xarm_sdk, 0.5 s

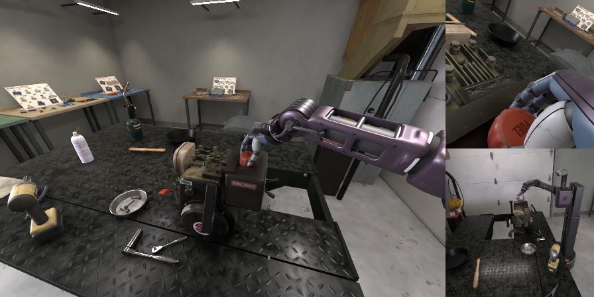R 557 92 327, -8 30 -95, 88 48 8, 43, tips 15 8 104, 21 62 105, 3 66 105, -11 60 102, -23 59 92. Base. Head 19 29. Camera 138 28 588, 83 28 -49, 32 -95 0
arm.set_servo_cartesian([556.5, 91.8, 327.0, 175.3, -17.5, 119.9])
arm.set_gripper_position(454)
arm.move_thumb(14.8, 8.1, 104.4)
arm.move_index(20.9, 62.1, 105.4)
arm.move_middle(3.3, 65.5, 105.3)
arm.move_ring(-10.7, 60.2, 101.9)
arm.move_little(-23.2, 59.1, 91.6)
base.move(0.0, 0.0, 0.0)
head.move(18.9, 29.0)

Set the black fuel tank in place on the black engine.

arm.set_servo_cartesian([553.5, 91.8, 327.5, 175.7, -17.6, 121.4])
arm.set_gripper_position(295)
arm.move_thumb(19.4, 63.4, 77.1)
arm.move_index(17.3, 30.2, 92.2)
arm.move_middle(4.6, 45.0, 97.8)
arm.move_ring(-8.7, 49.6, 98.9)
arm.move_little(-23.2, 58.9, 91.6)
base.move(0.0, 0.1, 0.0)
head.move(18.7, 29.1)
